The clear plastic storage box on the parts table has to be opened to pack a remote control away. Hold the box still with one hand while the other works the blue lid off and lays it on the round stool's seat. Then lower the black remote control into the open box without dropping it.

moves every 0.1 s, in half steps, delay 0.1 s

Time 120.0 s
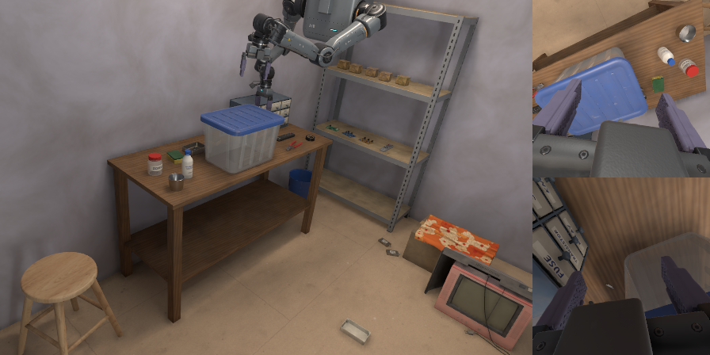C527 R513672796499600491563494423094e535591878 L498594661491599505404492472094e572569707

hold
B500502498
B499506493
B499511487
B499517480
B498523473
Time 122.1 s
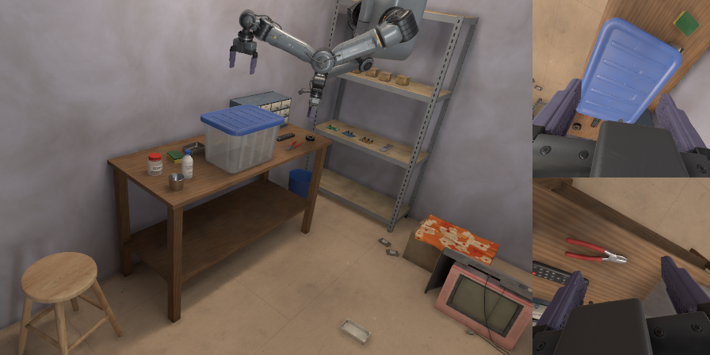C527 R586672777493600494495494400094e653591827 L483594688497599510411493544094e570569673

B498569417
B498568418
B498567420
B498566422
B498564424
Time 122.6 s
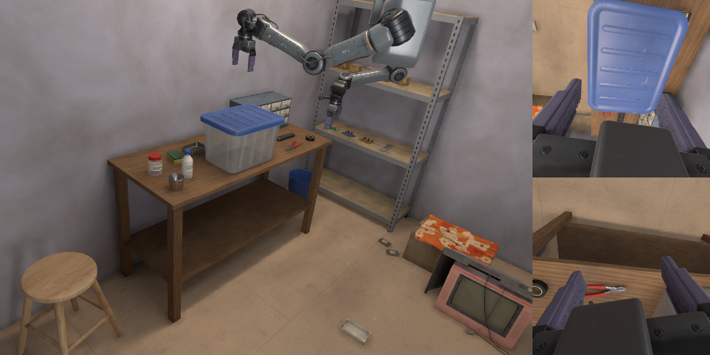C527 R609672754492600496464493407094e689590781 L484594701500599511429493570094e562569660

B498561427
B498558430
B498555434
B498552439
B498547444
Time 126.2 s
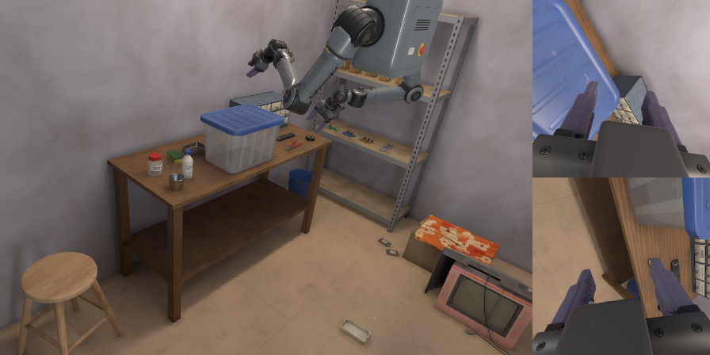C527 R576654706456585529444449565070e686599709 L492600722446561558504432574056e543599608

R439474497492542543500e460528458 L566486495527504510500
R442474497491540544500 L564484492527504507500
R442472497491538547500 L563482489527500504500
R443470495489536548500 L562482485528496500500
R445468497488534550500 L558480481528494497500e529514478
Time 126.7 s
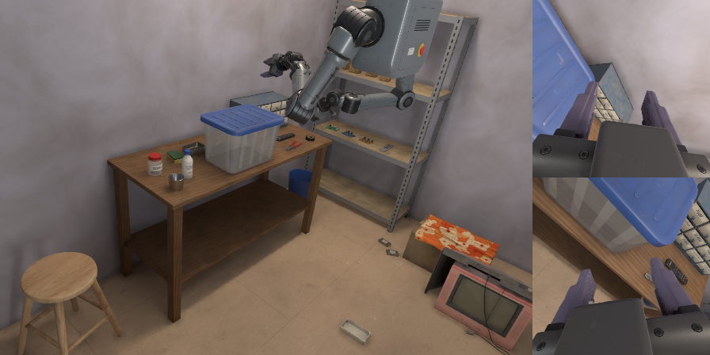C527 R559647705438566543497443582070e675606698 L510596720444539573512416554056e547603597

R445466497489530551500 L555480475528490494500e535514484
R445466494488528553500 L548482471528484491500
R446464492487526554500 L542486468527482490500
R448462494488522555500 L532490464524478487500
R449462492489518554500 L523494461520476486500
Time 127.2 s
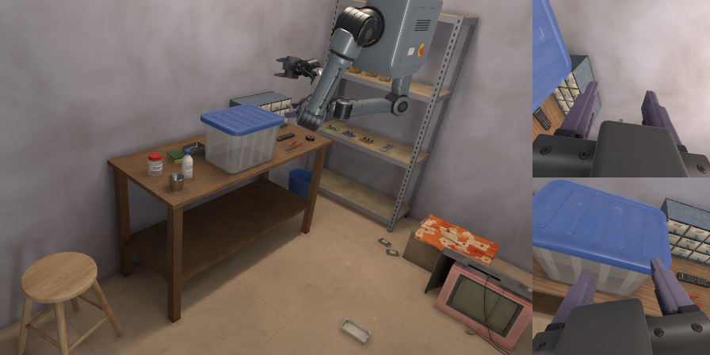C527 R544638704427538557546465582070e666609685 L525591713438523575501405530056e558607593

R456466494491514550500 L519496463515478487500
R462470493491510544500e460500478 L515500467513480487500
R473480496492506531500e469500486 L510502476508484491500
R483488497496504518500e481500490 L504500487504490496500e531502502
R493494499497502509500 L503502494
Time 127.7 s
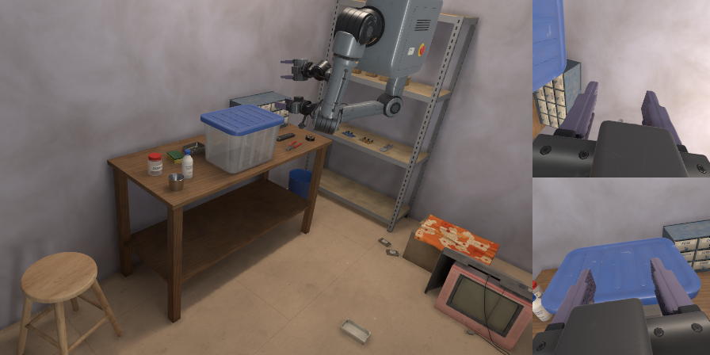C527 R532630702424511564564497577070e655610677 L530590703427520565486402515056e572609593

L501500499501498499500
hold
hold
hold
R500506500 L500506500
R500514500e499514501 L500514500e499514499
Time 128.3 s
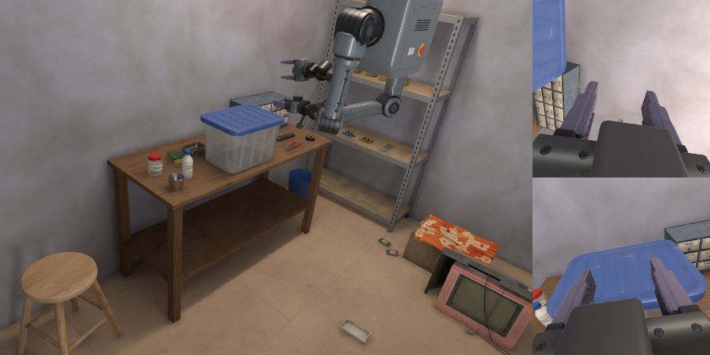C527 R531629702424509564565500576070e654610677 L530590703425521563484402513056e575609594

R500524500e499528501 L500526500e500528500
R500534500e500538500 L500534500e500538500
R500542500e499540499 L500542500e500540497
R500550500e499540499 L500550500e500542494
R500548500e499540499 L500550500e499540496
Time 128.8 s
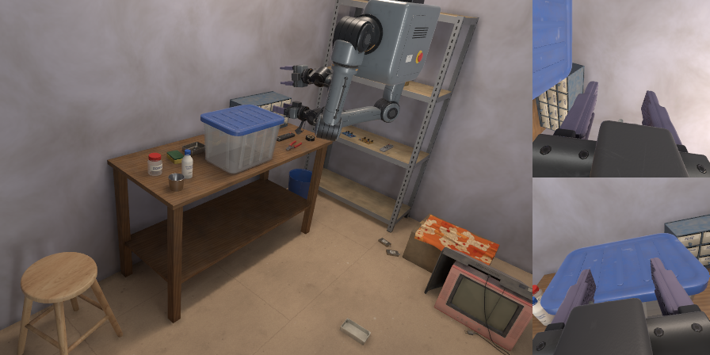C527 R531637702424509565565500576070e654617677 L530598703425521563484402513056e575617593

R500542500e499540499 L500542500e499540499
R500540500e499540499 L500538500e500540500
R500538500e500540500 L500536500e501540501
R500538500e500540500 L500540500e500540500
R500540500e500540500 L500542500e499540499
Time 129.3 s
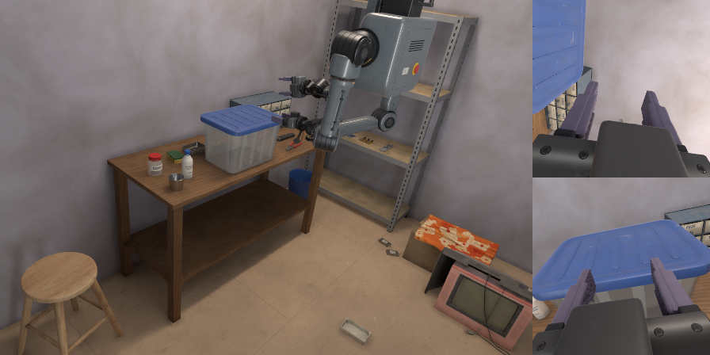C527 R531649702424509565565500576070e654628676 L530611703425521563484402513056e575628593

R500540500e500540500 L500540500e500540500
R500540500e500540500 L500538500e500540500
R500538500e500540500 L500538500e500540500
R500540500e500540500 L500540500e500540500
R500540500e500540500 L500540500e500540500
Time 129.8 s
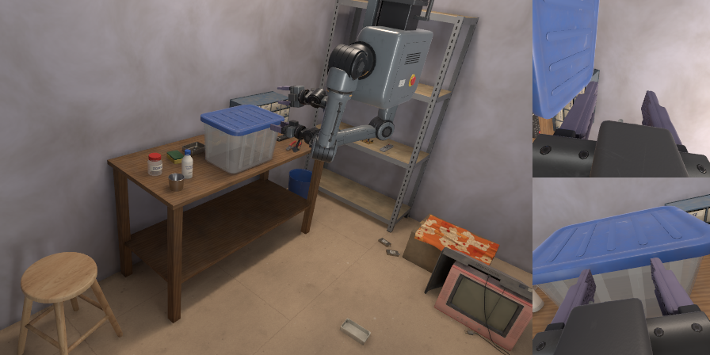C527 R531660702424509564565500576070e654639676 L530622703425521563484402513056e575639593

R500540500e500540500 L500540500e500540500
R500538500e500540500 L500538500e500540500
R500540500e500540500 L500540500e500540500
R500540500e500540500 L500538500e500540500
R500538500e500540500 L500538500e500540500
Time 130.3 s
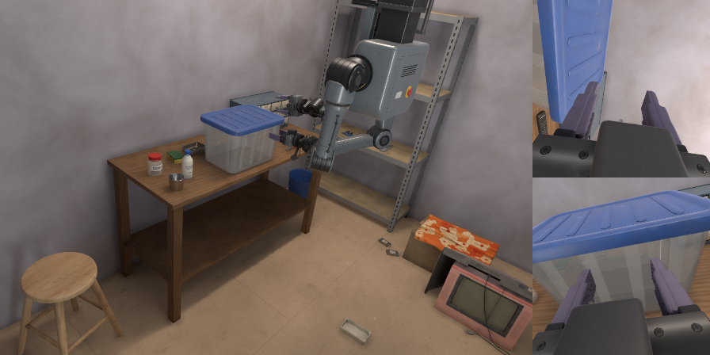C527 R531671702424509564565500576070e654650676 L530633703425521563484402513056e575650593

R500536500e500540500 L500538500e501540501
R500536500e500540500 L500536500e501540501
R500530500e501540501 L500530500e501540504
R500520500e500530503 L500520500e500530506
Le500514503
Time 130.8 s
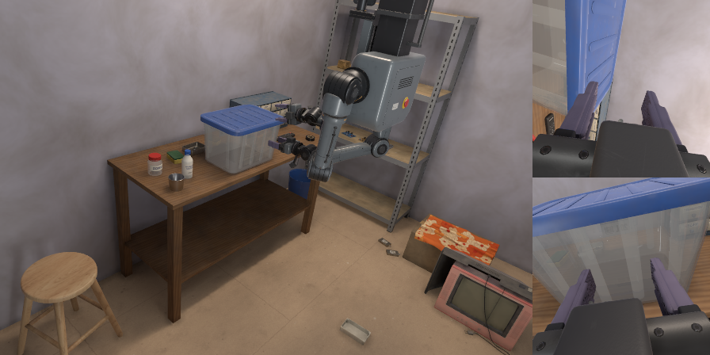C527 R531681702424509564565500576070e654661676 L530643703425521563484402513056e575661593

hold
hold
hold
hold
R496504504 L497510503
R489508509 L492522506
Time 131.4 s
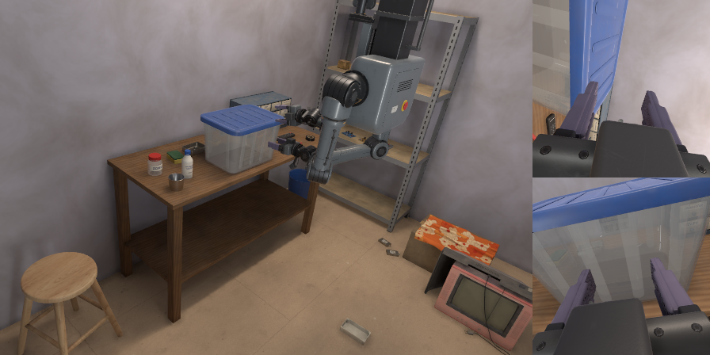C527 R531682702424509564565500576070e654663677 L530644703425521563484402513056e575663594

R480514514 L487538510500502500500
R473520522501500501500 L483552514
R469522526 L480558514
R468522527 L479560516
R469522526 L478552517
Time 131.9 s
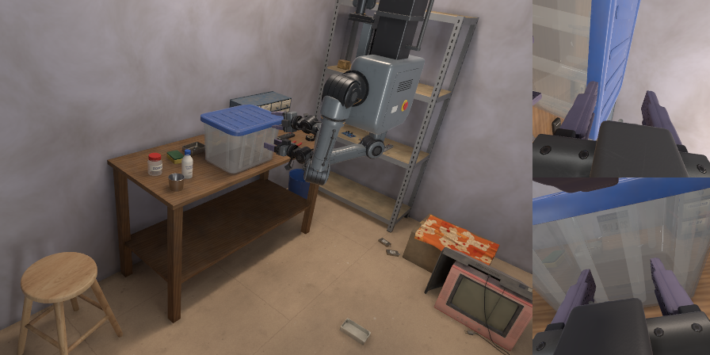C527 R526686706424508565565500576070e648663678 L527655706426521564484402514056e572663591

R472520523500502500500 L480542517e480498503
R479514519 L485528513
R485510510 L489516509
L496506504
hold
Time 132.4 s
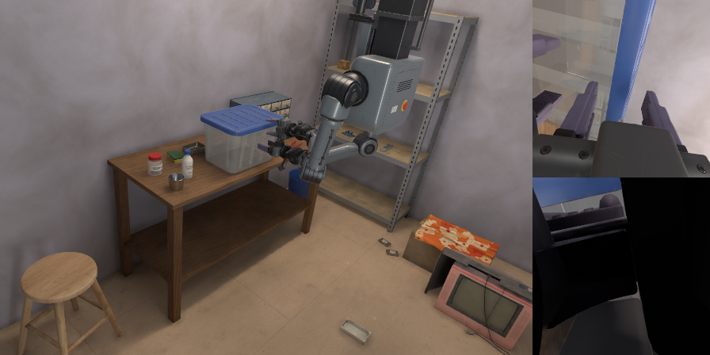C527 R519691712425508565566500576070e641662678 L522665709426521564484402513056e568662592

R500500500 L500500500
hold
R499500501 L499500501
R493502504 L492502506499500501500
R487502510499498499500 L486504509
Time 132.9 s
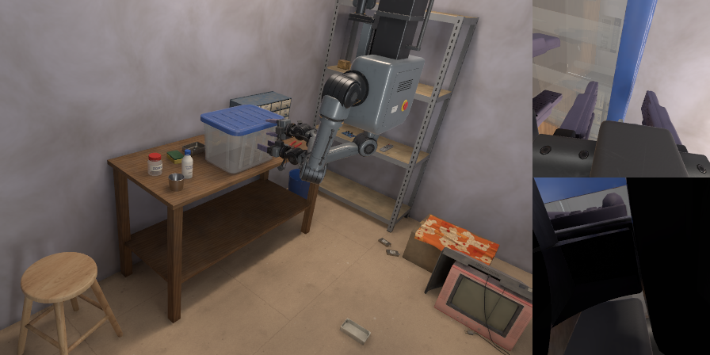C527 R519691712425508565566500576070e640662678 L521665710426521564484402514056e568662592

R487500510 L485502507
R493500507 L492502506
R496502501 L497502503
hold
hold
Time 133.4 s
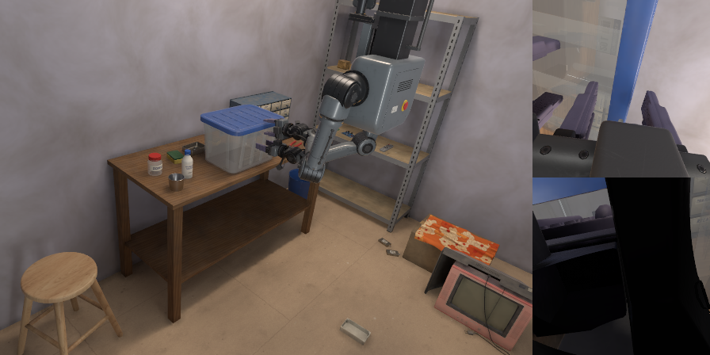C527 R516691714424509565565500576070e639661679 L519666711426521564485402514056e567662594

L500500500500500500460
L500500500500500500460
L500500500500500500460
hold
L497500500500500500460
L497498500500500500465
hold
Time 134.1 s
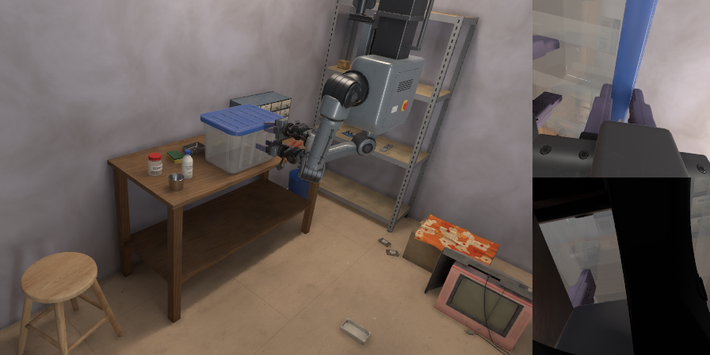C527 R516692714424509564565500576070e639661679 L519666711426521564485402514024e567662594

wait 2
R496500504 L501500499
R493502507 L503500497
R490504510 L504498496
R487504510 L506496494
L506490494
L508482494
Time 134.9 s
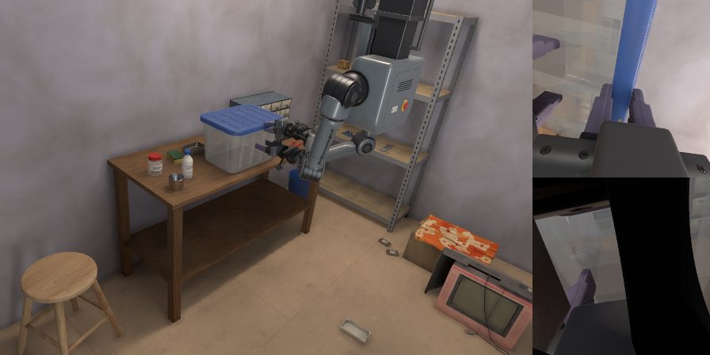C527 R516692714424508564565500576070e638661679 L518666711426521564485402514024e567662593

L508478494
L507478496
R493504510 L506476497
R494502509 L506472497
R497502506 L504466499
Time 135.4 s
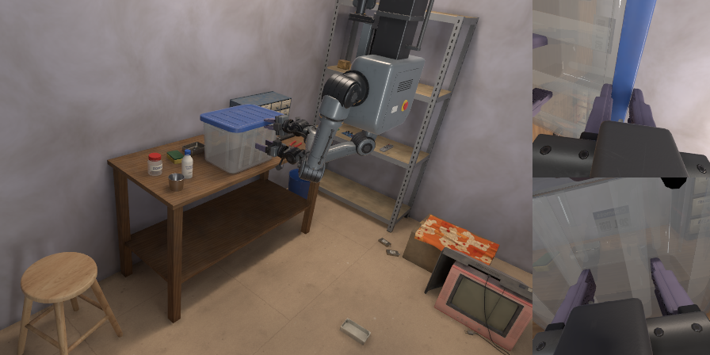C527 R516692714424508564565500576070e638661679 L518661711426521564484402514024e567662594

R499500504 L503468500e493498507
R499500504 L501470501
R500500503 L501476501
hold
hold
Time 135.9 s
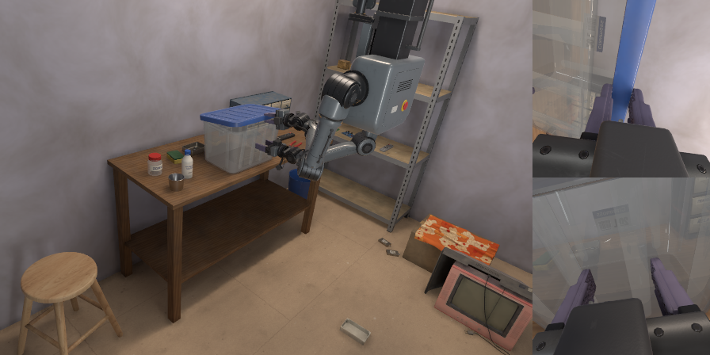C527 R516692714424509564565500576070e638661679 L518654712426522563484402515023e566662597

hold
L496498504
L487500513
L475504523
L465508533
L464512532500502500500
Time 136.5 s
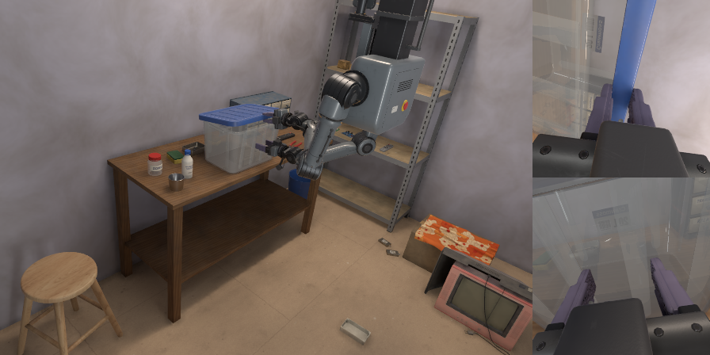C527 R516692714424509565565500576070e638661679 L515654714426522564484402514023e565661599

L466514529499502499500
L476518522496500496500
L483522517494500494500
L490520510493500493500e492496511
L493516504493500493520
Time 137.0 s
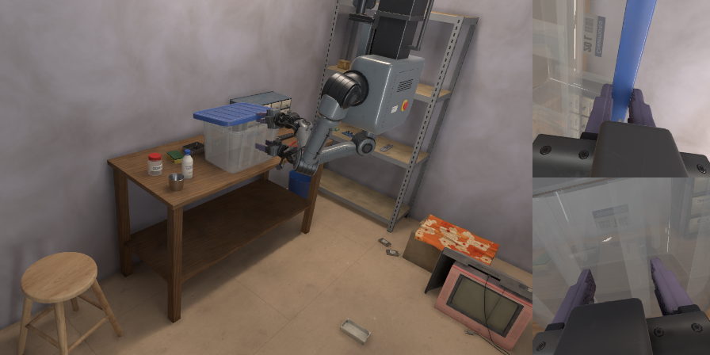C527 R516692714424509565565500576070e638661679 L507658722426523564483403516024e562660604

L494510503491500492500
L497504503489500489500
L497500503486500486500
L497508503484500485500
L496504504488500486500
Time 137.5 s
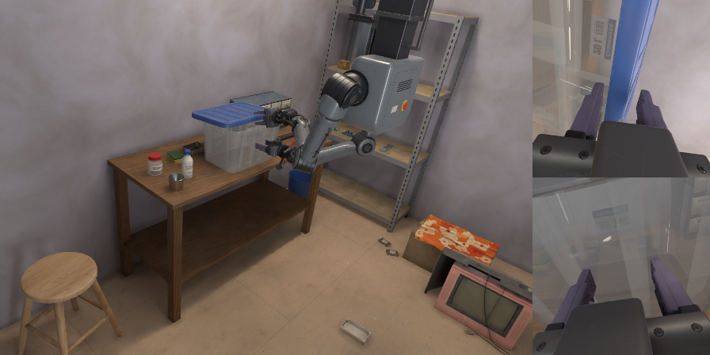C527 R516692714424509565565500576070e638661679 L506660723429534561474406523043e561659607

L494500506493500490500
L493500507496500496500
L490502507
L489504509
L490506510
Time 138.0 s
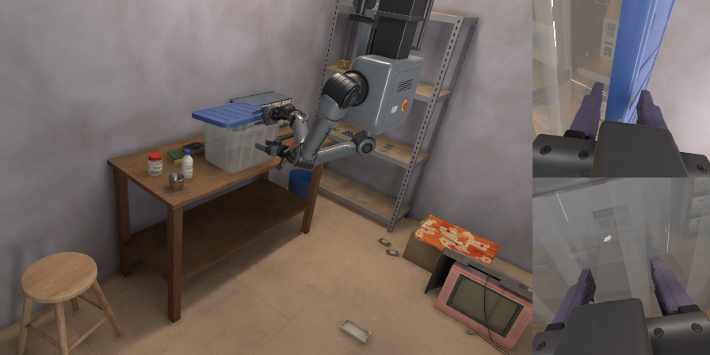C527 R516692714424509565565500576070e638661679 L504661724432544559467410529044e561657612

L493504507
hold
hold
hold
L500492500503500503500
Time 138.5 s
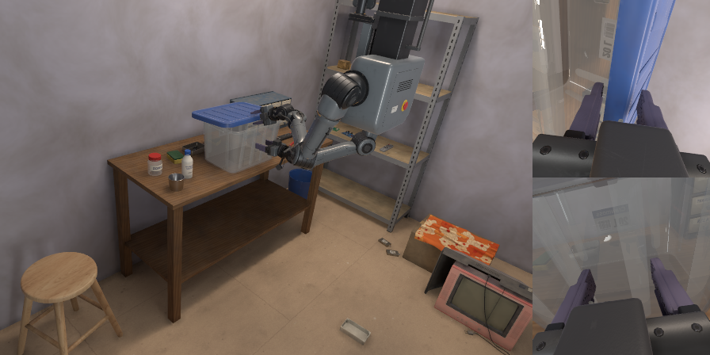C527 R516692714424509565565500576070e638661679 L502662726432544559467410529044e560657613

L500482500507500507500
L500466500513500515500e488502486
L500450500519500521500
L497440503522500524500
L494438506520500525500
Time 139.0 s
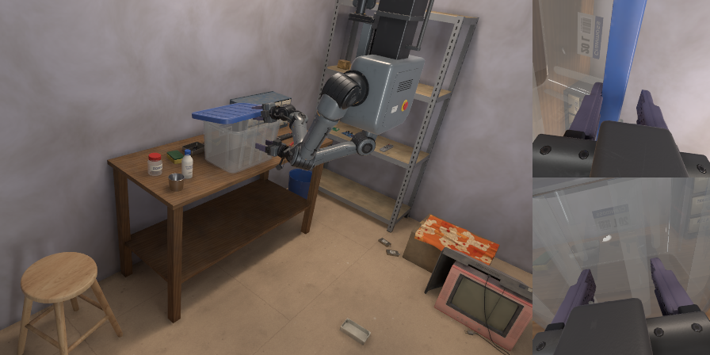C527 R516692714424509565565500576070e638661679 L502653726427528563479404518044e559657610

L492434509522500527500
L489432509523500525484e477494500
L486432512523500525500
L482432516522500527500
L478434523522502527500
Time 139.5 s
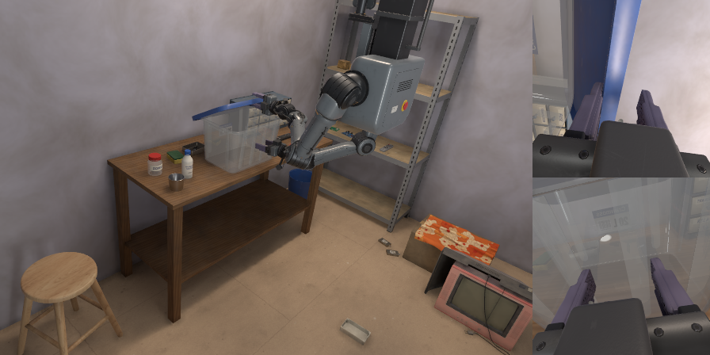C527 R516692714424509565565500576070e638661679 L499635728424496565504400498044e554656610

L472434526523502525500
L466438529522500524500
L462442533519500521472e471470541
L462448536517500520500e471466544
L462456533514500517500
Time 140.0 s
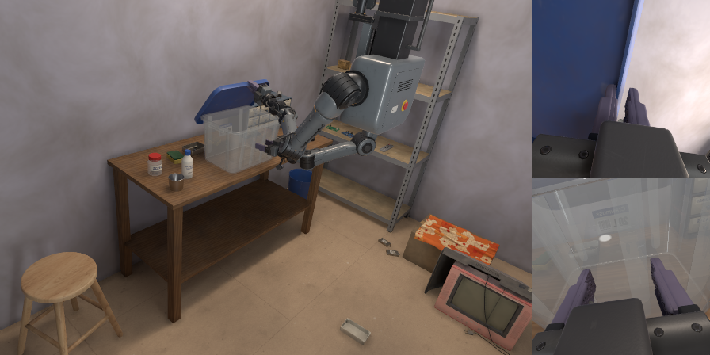C527 R516692714424509565565500576070e638661679 L490618737429466562526406478007e547650618

L471472524510500513500
L482484516506500506500
L490496510501500501500
L493506507
L496510504
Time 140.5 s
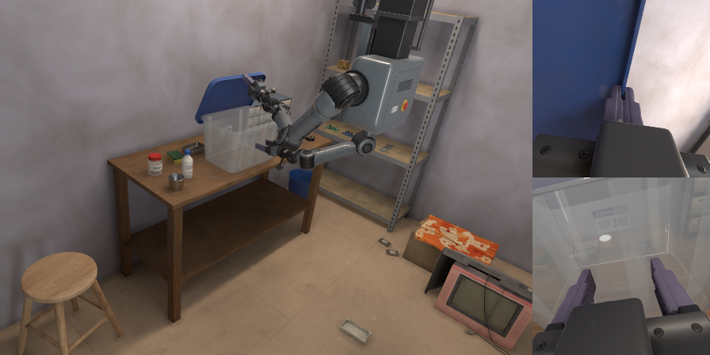C527 R516692714424509565565500576070e638661679 L484613742432457559533410472003e544644627

L497508503501500501500
L497504503
hold
L499498499500500503500
hold
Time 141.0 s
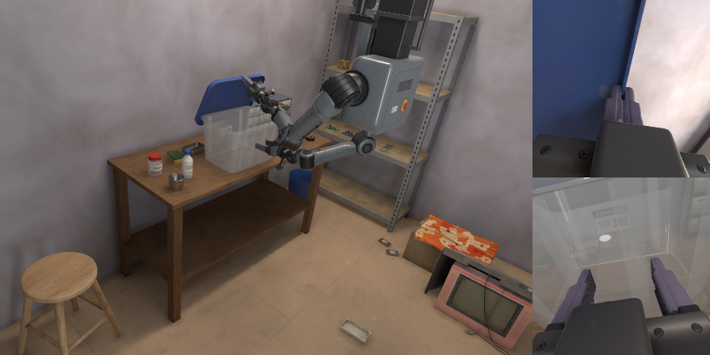C527 R516692714424509565565500576070e638661679 L484614743432457559533410472003e545644628

hold
L500494503
L497486503
L494474506
L493462504
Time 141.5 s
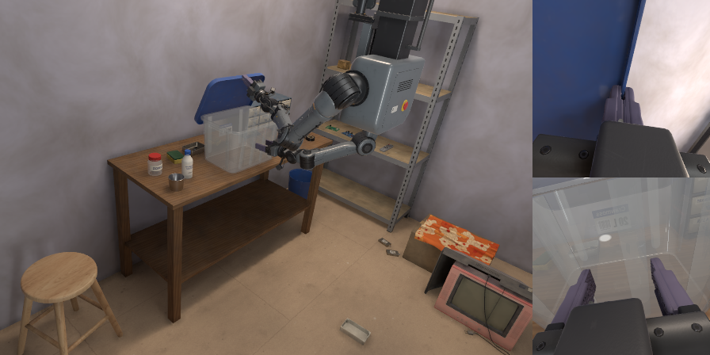C527 R516692714424509565565500576070e638661679 L483613743432457560533410472003e544644628

R506500494 L494448506
R517500486 L496438504e482484507
R535500470 L497432503503500503500e479482507
R550502457501500499510 L497430500e482484507
R563506450500500497500 L494434494500500500500e480488500
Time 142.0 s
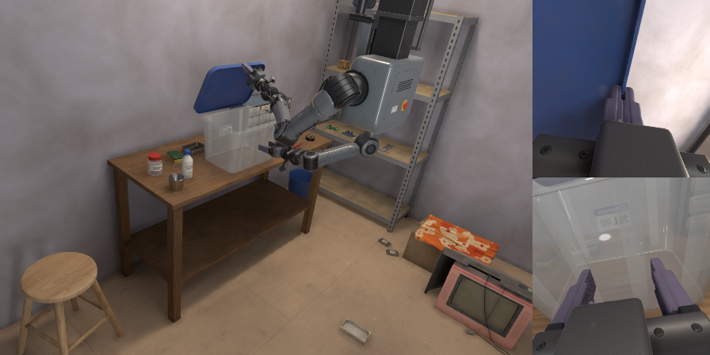C527 R521691709424509565565500576070e642662678 L482597744432456559534410472003e540640629

R569512449497498494500 L487438485e476490493
R569524458494494489500 L473450471497502497500e469494478
R566536469491490483500 L460464458496502496500e466500464
R565546476488486480500 L453476451496502496500e464502457
R565552482487484476500 L455486454496502496500e467502457
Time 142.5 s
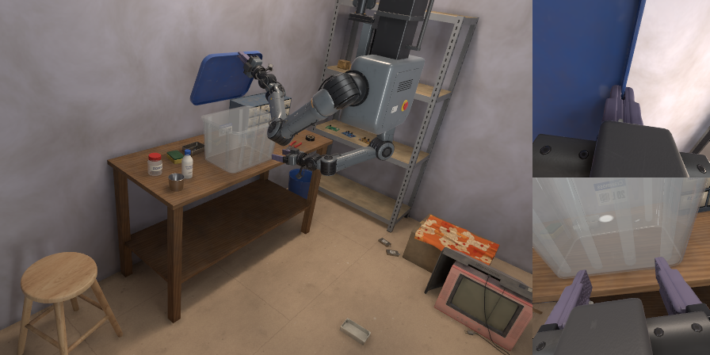C527 R540698698422521559560497580080e660663676 L475584736431461562529408475003e533638626

R565554485487484473500e566490539 L467490465496500496500
R562556485487484473500 L480494478
R563556486485484475500 L490494490
R565556485485484475500
R568554485485484475500
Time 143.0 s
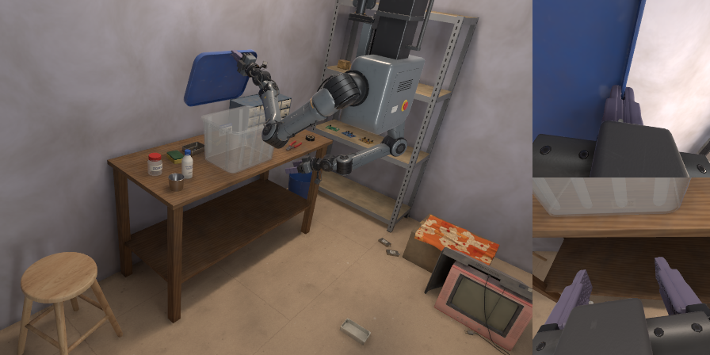C527 R559713693423547543546495589080e679660686 L469582729431465563526406477003e528639618

R566554483487484473500 L500500500500500500500
R566556483487484473500
R563554484485484475500 L500498500
R561548486487486476500
R552540489488488480500e522482532
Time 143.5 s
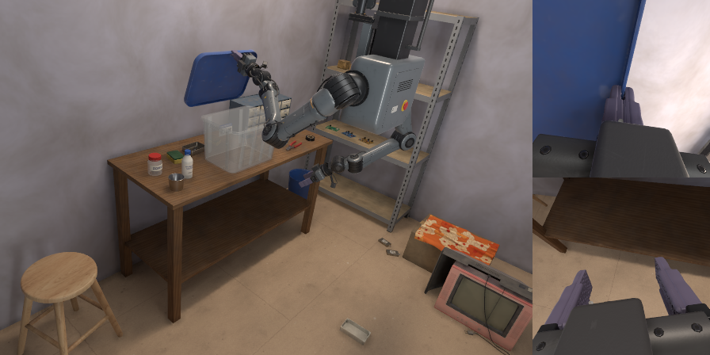C527 R577728689432570524531498595080e691654695 L469583729430466563526406477003e528639618

R535528490491492486500e512488525
R520518494497494492500
R508508497499498496500
hold
hold
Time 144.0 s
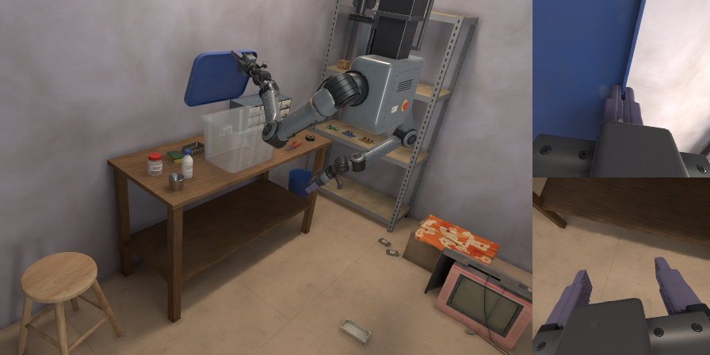C527 R584734687438577517526500597080e695652700 L469583729430466563526406477003e528639618

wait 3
R499500501
hold
hold
R497500500
hold
hold
B501503501
B503508501
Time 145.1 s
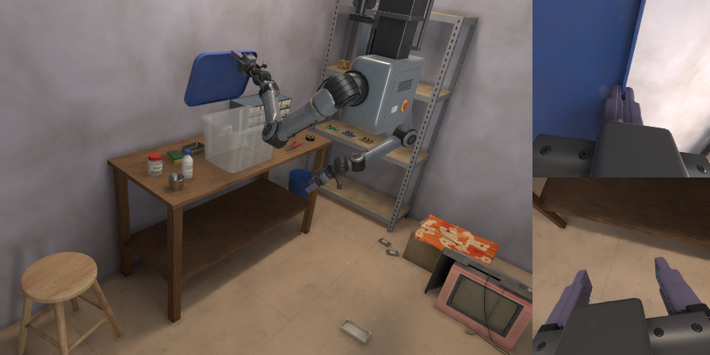C527 R584734687438577517526500597080e694652700 L469583729430466563526406477003e528639618

B504515502
B506522503
B508528503
B510533504
B511538505
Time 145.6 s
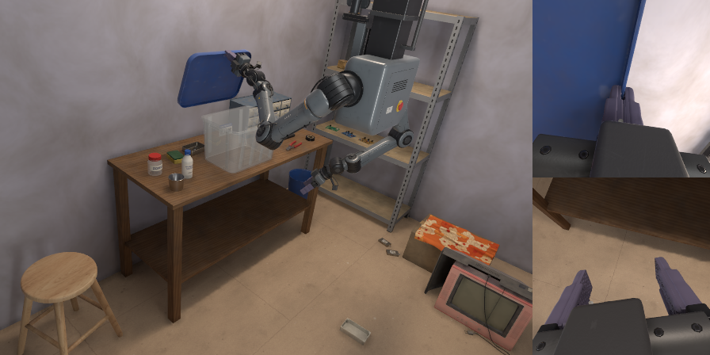C527 R576734681438577516525500597080e686652695 L460583723430466562526406477003e520639612

B512543505
R499500499 B513548506
B515552507
B516555507
B517559507
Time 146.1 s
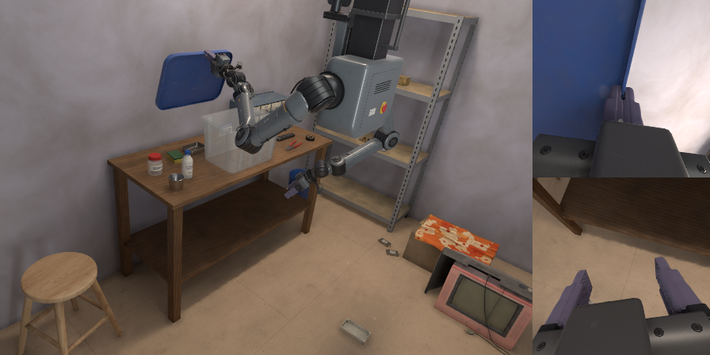C527 R553734666438577515523500597080e663652682 L437583704428466561526406478003e499639595

B518562507
B518565508
B519567509
B519568509
B519568508
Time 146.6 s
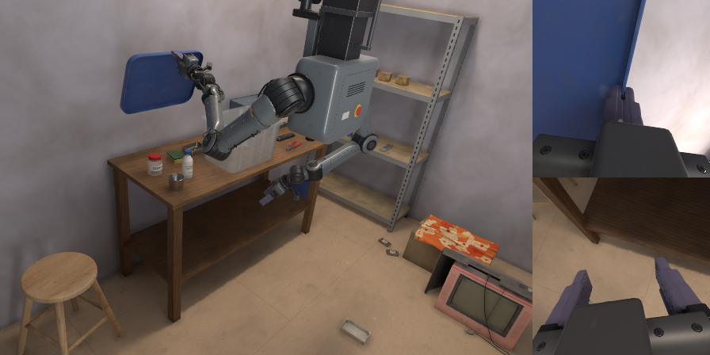C527 R522734643437577513520500598080e631652662 L404583678427466559527406479003e470639571

B520568508
B520569509
B519568509
B518566508
B518563508
